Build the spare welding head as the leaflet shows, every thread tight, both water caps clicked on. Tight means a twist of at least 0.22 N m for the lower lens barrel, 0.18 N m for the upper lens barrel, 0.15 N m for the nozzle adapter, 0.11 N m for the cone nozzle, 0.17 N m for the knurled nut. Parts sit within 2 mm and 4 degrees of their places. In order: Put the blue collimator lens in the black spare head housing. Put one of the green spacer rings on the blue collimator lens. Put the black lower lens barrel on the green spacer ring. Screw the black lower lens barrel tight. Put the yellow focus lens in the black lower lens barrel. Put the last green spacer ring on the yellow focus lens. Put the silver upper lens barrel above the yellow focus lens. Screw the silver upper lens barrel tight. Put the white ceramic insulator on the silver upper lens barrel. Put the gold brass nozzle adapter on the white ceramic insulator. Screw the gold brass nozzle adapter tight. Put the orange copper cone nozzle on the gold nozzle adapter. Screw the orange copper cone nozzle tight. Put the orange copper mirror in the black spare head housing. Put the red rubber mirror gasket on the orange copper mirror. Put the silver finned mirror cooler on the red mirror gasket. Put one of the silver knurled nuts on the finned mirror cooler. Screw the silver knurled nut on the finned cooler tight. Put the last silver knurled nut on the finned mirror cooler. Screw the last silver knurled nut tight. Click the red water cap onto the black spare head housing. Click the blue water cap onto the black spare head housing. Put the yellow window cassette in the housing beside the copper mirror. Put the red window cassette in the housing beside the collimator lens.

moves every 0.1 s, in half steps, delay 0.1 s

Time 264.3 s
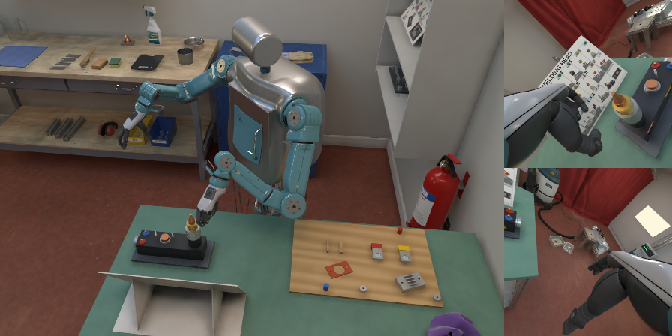C540 R368762608500600500417500444096t515488623i521606624m504606625e414746682 L454772500499600500546500589023t516480614i516427614m506456571e523764511

L593542466500486500500
L591544464500486500500e612492503
L592544463500486497500
L592542463500488497500
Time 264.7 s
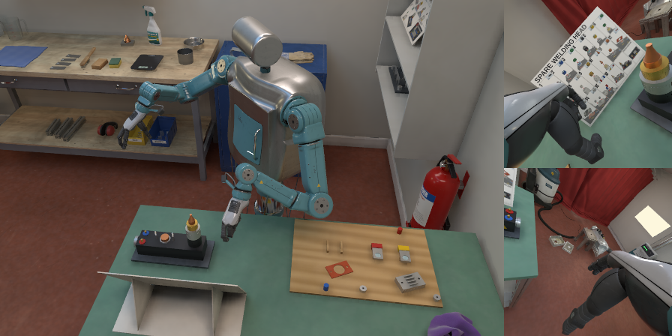C540 R368762608500600500417500444096t515488623i521606624m504606625e414746682 L474781492499600500536500593037t515488613i515418614m506456574e547764512

L591542464500486500500
L592538463500484500500
L594536461498482499500
L593534458498482499500
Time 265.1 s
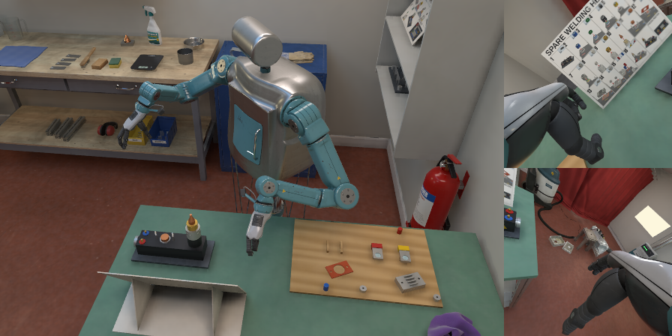C540 R368762608500600500417500444096t515488623i521606624m504606625e414746682 L493789484499600501526500597037t515489613i515417614m506456574e569759516

L593526456498476499500
L593514456498472499500
L588506465501468498500e540482534
L586502478501466498500e533488536
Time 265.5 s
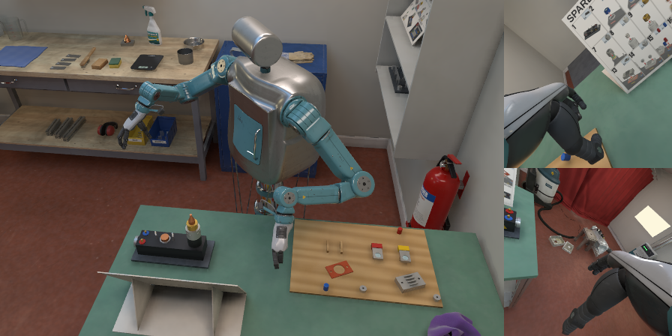C540 R368762608500600500417500444096t515488623i521606624m504606625e414746682 L513794475499600500508500600037t515489613i515417614m506456574e584753524

L591508494498468499500e535490553
L597518509498472499500e542486570
L602524519498476499500e543478582
L601528523498480499500e539472584
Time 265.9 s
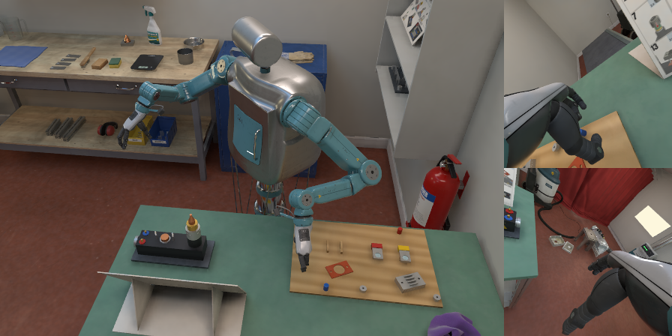C540 R368762608500600500417500444096t515488623i521606624m504606625e414747681 L533796474499600500486500599037t515489613i515417614m506456574e592750535

L600530525500484497500e533472584
L599532526501486498500e512490598
L598532528500486500500e491508612
L593532530498486499500e482508605
